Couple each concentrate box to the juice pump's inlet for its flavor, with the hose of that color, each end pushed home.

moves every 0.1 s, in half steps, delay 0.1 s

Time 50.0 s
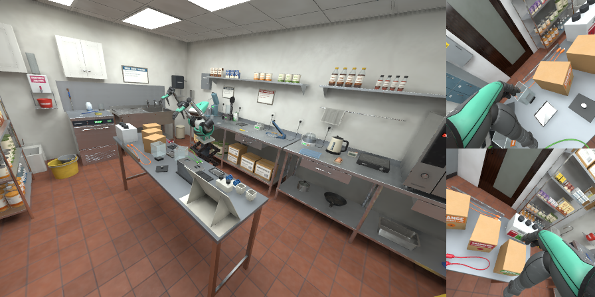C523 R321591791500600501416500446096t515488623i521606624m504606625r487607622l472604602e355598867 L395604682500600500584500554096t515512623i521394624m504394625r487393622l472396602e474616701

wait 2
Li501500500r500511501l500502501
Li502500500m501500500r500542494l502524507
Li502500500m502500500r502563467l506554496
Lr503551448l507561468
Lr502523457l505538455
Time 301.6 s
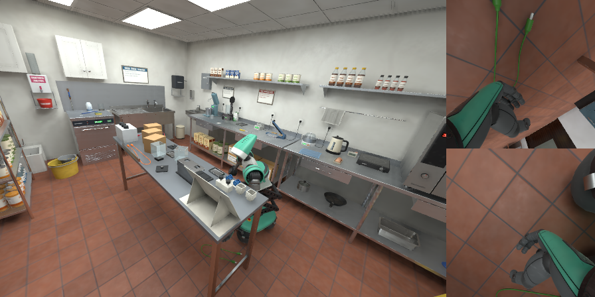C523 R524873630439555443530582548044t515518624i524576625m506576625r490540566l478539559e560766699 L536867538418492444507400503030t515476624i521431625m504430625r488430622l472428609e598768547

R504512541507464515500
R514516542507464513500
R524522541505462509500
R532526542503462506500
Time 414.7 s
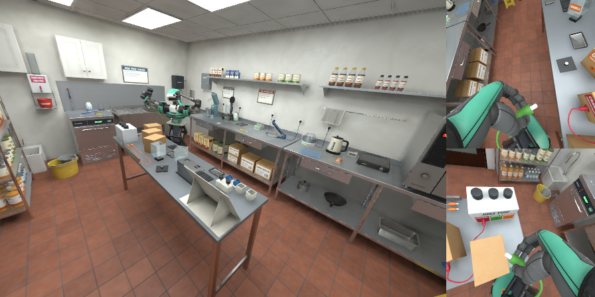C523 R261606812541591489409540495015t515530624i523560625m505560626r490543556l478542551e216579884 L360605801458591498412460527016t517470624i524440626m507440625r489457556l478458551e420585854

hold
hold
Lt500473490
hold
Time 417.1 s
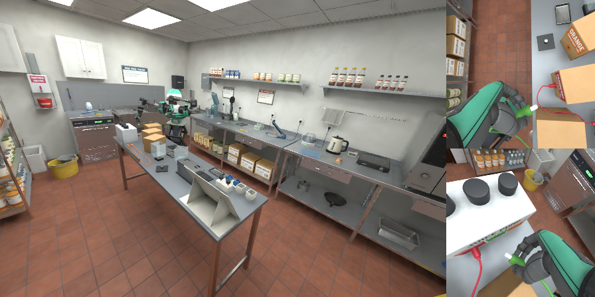C523 R235662785535591477412541524015t515530624i523560625m505560626r490543556l478542551e213598871 L328619791435576501425436517016t516471624i524441626m507439626r489457556l478458551e406584845

R498600500500514500500 L461516490503496510500
R500594502500514500500 L469514491503498508500
R500572502498510500500 L477510494501500506500
R500548502500506500500 L485506494499498506500
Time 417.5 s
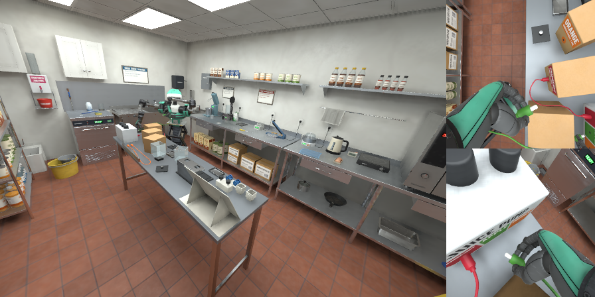C523 R235682784533591474415541532015t515530624i523560625m505559626r490543556l478542551e214605867 L320622789430571501430430515016t516471624i524441626m507439626r489457556l478458551e402586842

R502522502 L492502499
hold
hold
hold
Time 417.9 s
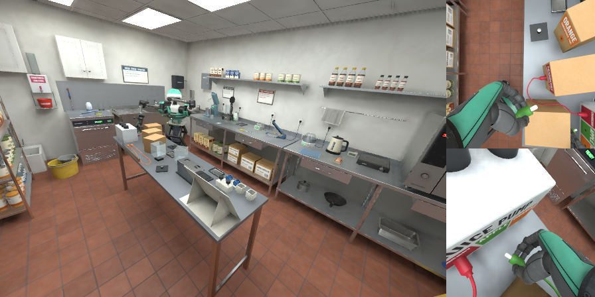C523 R235687784533591473415541534015t515530624i523560625m505560626r490543556l478542551e214608865 L318623789429570500431429514016t515471624i524441626m507439626r489457556l478458551e402586841

hold
R500500500
R498500500
hold
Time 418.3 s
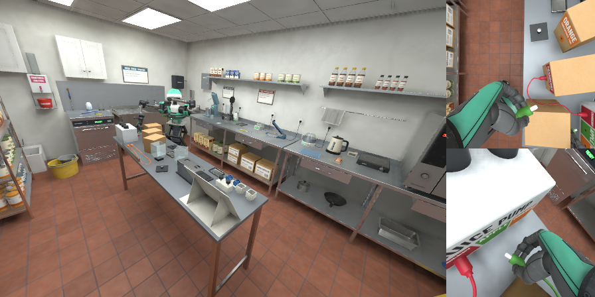C523 R235687784533591473415541534015t515530624i523560625m505560626r490543556l478542551e214608865 L318623789429570500431429514016t515471624i524441626m507439626r489457556l478458551e402586841

hold
Rt501528489i498487495
hold
Lt503472489i498512495m498514493
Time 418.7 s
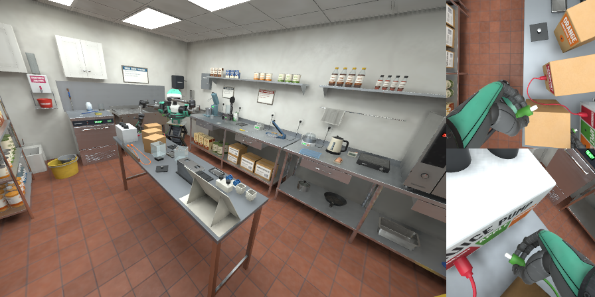C523 R235687784533591473415541534015t515530624i523560625m505560626r490543556l478542551e214608865 L318623789429570500431429514016t515471624i524441626m507439626r489457556l478458551e402586841

hold
hold
L505512515500504498500
L509528529500508496500
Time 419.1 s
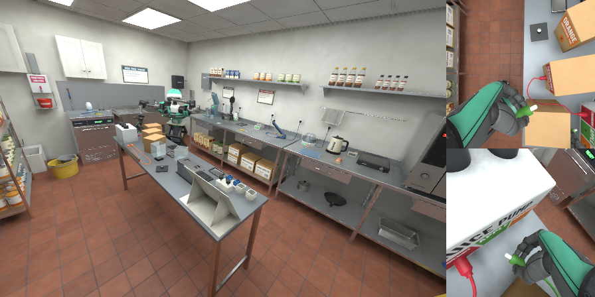C523 R235687784533591473415541534015t514530624i523560625m505560626r490543556l478542551e214608865 L318623789429570500431429514016t515471624i524441625m506439626r489457556l478458551e402586841

L513548550500514496500
L517564564501518494500
L520574575501520492500e543518513
L520578580501522492500e541516514
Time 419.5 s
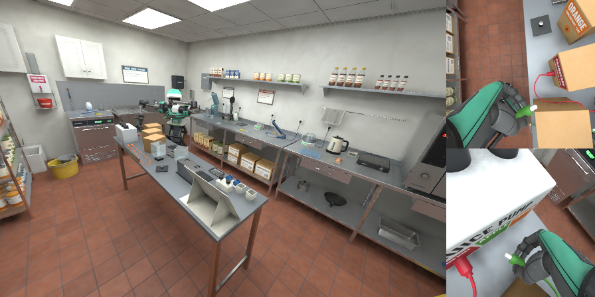C523 R235687784533591473415541534015t514530624i523560625m505560626r490543556l478542551e214608865 L321634800432573508430432522016t515471624i524441625m506439626r489457556l478458551e408589843

L516578580501524492500e533516511
L512582580501524492500
L500584574501522492500
L487588571501522492500
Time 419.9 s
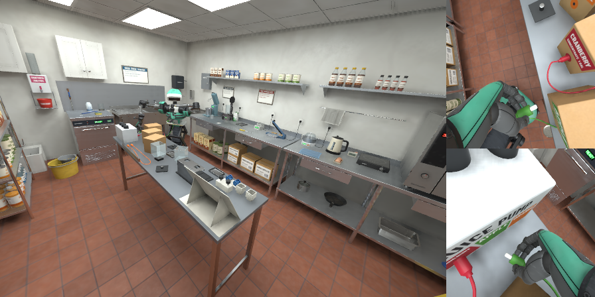C523 R235687784533591473415541534015t514530624i523560625m505560626r490543556l478542551e214608865 L324651816438576518431436533016t515471624i524441625m506439626r489457556l478458551e415593845

L469588563501522492500
L456588556501522492500e445508464
L451584549501520492500
L453578545501518494500
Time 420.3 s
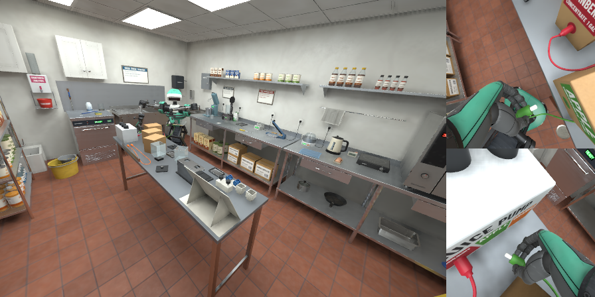C523 R235687784533591473415541534015t514530624i523560625m505560626r490543556l478542551e214608865 L317669829446579527433439543016t515471624i524441625m506439626r489457556l478458551e410596840

L464560534500512496500
L476538522500508498500
L489516511
L498504504500502500500
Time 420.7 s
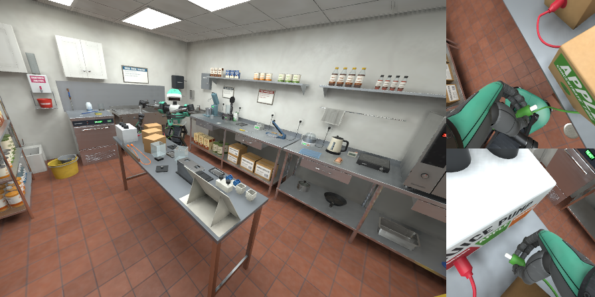C523 R235687784533591473415541534015t514530624i523560625m505560626r490543556l478542551e214608865 L311681835450581532435441549016t515471624i524441625m506439626r489457556l478458551e398599834

hold
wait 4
L500500498
hold
hold
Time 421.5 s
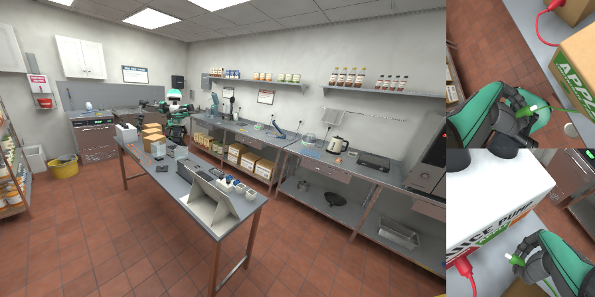C523 R235687784533591473415541534015t514530624i523560625m505560626r490543556l478542551e214608865 L311681835451581532435441549016t515471624i524441625m506439626r489457556l478458551e398600834

hold
R496502498498506502500
R495506493498512502500
R491510487498518500500
R488510483498524500500
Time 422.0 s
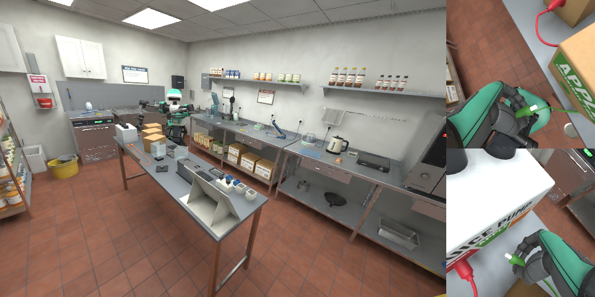C523 R234688784531591471416541537015t514530624i523560625m505560626r490543556l478542551e214608865 L311681835451581532435441549016t515471624i524441625m506439626r489457556l478458551e398600834

R486512480498528502500
R484510478498530502500
R482506480498528502500t503528489
R484504482498524502500
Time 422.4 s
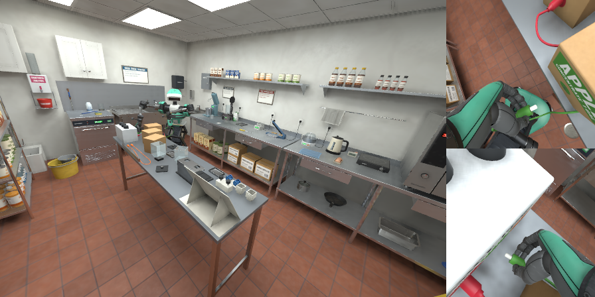C523 R231690779525590465424541551015t514530624i523560625m505560626r490543556l478542551e218610861 L311681835451581532435441549016t515471624i524441625m506439626r489457556l478458551e398600834

R487502487500518500500
R493500491500512500500
R496500496
hold
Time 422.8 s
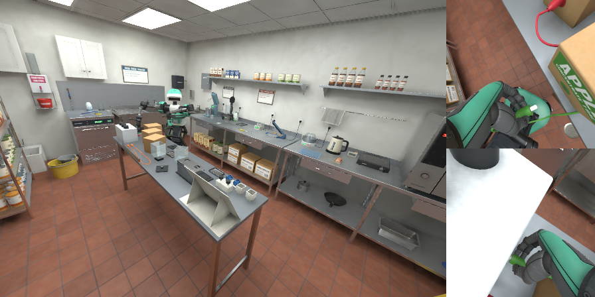C523 R228691776519590461432541561015t514530624i523560625m505560626r490543556l478542551e220612858 L311681835451581532435441549016t515471624i524441625m506439626r489457556l478458551e398600834

R500498500500502500500
hold
hold
R496500498
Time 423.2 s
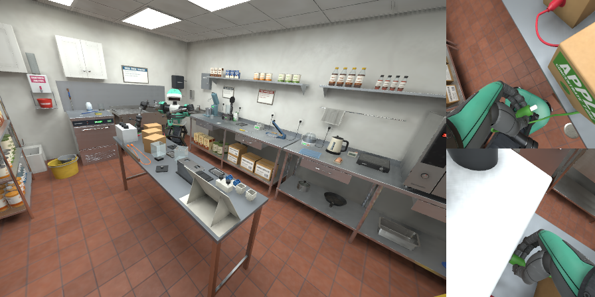C523 R228691776519590461433541562015t514530624i523560625m505560626r490543556l478542551e221612858 L311681835451581532435441549016t515471624i524441625m506439626r489457556l478458551e398600834

R493500493
R493500493
R493498493
R493498493
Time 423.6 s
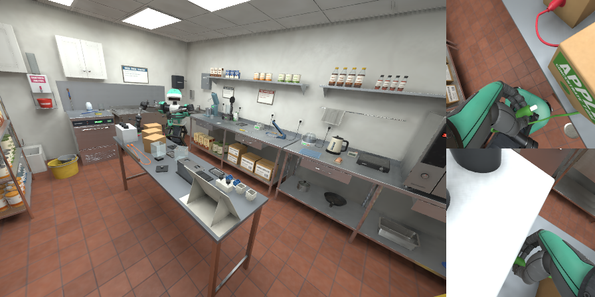C523 R227691775519590461433541562015t514530624i523560625m505560626r490543556l478542551e221612857 L311681835451581532435441549016t515471624i524441625m506439626r489457556l478458551e398600834

R493500493
R491500491
R491500491
R493500491t505528489m501484492
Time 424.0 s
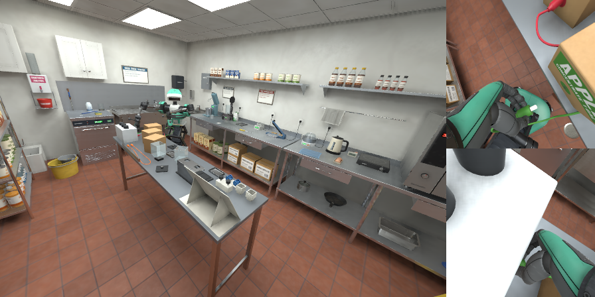C523 R226690774519590461433541562015t513530624i523560625m505560626r490543556l478542551e222613857 L311681835450581532436441549016t515471624i524441625m506439625r489457556l478458551e398600834

hold
hold
Ri498487495m498486493
hold
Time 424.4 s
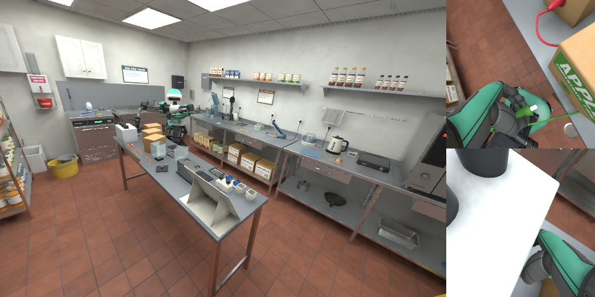C523 R225691773519590461433541562015t514530624i523560625m508560626r490543556l478542551e222613856 L311681835451581532435441549016t515471624i524441625m506439625r489457556l478458551e398600834

R496498496t507540480i497480492m497480489
Rt508544476i497478490m498477487
R495500493t508545475i496476490m497476487
R493500491i497477490
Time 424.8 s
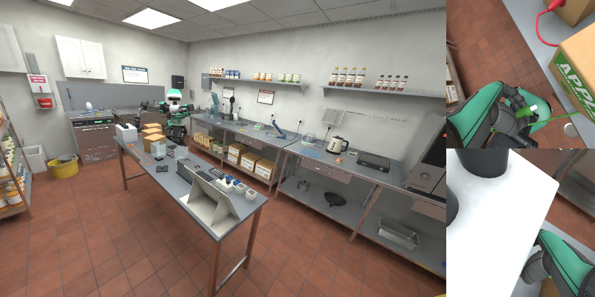C523 R225691773519590461433540562014t514530624i522559625m509560625r490543556l478542551e222613856 L311681835451581532436441549016t515471624i524441625m506439625r489457556l478458551e398600834

R491500493i501479491m498475486
R489500489t509545475i498477489
R489500487
R489502487 L498500498
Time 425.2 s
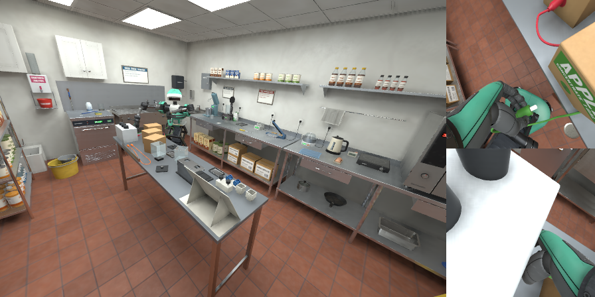C523 R225690773519590461433540562014t512531624i520559625m506560626r490543556l478542551e223614856 L311681835450581532436441549016t515471624i524441625m506440625r489457556l478458551e398600834

Rt512545475i501478491m498474485
hold
hold
R491502491
